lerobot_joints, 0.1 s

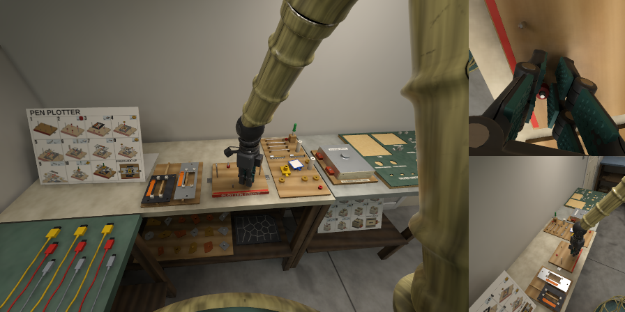R joints 151 -5 15 120 -5 -31 -43, 610 -76 48, 0 0 -100, 88 -47 0, 13. Torso joints 530. Base. Head -3 39. Camera 136 -5 550, 78 -4 -63, -5 -100 0
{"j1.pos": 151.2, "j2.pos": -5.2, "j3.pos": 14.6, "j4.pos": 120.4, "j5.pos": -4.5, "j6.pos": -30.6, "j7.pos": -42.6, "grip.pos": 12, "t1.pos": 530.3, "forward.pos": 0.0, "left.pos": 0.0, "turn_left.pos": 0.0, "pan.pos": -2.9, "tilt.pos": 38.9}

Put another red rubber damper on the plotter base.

{"j1.pos": 150.3, "j2.pos": -5.4, "j3.pos": 14.4, "j4.pos": 120.6, "j5.pos": -4.7, "j6.pos": -29.4, "j7.pos": -42.5, "grip.pos": 0, "t1.pos": 530.3, "forward.pos": 0.0, "left.pos": 0.0, "turn_left.pos": 0.0, "pan.pos": -2.8, "tilt.pos": 39.0}
